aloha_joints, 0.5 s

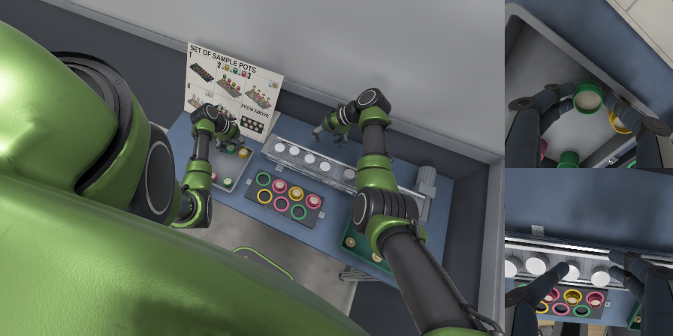R joints -20 41 47 40 -88 88, 636 59 151, 0 0 -100, 35 -94 0, 50, tips 0 -34 145, 12 33 147, -12 33 147. L joints 34 5 82 40 -83 92, 468 395 32, 0 0 -100, 64 -77 0, 35, tips 0 27 146, 12 -25 147, -12 -25 147. Torso joints 824. Base. Camera 86 35 928, 35 23 -91, 55 -84 0
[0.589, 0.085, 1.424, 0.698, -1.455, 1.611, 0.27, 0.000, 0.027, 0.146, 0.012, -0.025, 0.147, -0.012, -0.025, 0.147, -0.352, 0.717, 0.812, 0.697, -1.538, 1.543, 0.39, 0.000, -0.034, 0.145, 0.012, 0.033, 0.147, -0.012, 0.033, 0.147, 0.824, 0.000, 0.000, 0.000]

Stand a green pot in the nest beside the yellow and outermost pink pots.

[0.590, 0.075, 1.505, 0.694, -1.509, 1.655, 0.14, 0.000, 0.013, 0.141, 0.012, -0.014, 0.143, -0.012, -0.015, 0.144, -0.352, 0.716, 0.814, 0.697, -1.539, 1.544, 0.40, 0.000, -0.035, 0.146, 0.012, 0.033, 0.147, -0.012, 0.033, 0.147, 0.824, 0.000, 0.000, 0.000]
